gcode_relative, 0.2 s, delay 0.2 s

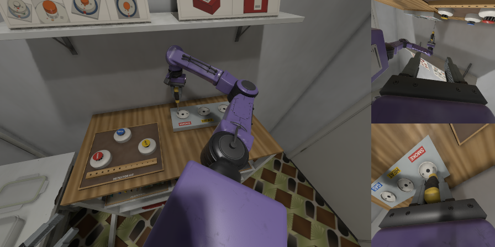R 404 -571 216, 0 0 -100, 96 26 0, 30. L 396 81 194, 0 -100 -6, 100 0 -1, 60. Base. Head -62 49. Camera 86 -69 648, 30 -58 -76, -89 -46 0

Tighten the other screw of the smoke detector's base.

T1 G91 G1 X-0.6 Y-1.8 Z-0.2 A0.0 B0.0 C21.5 S20.5
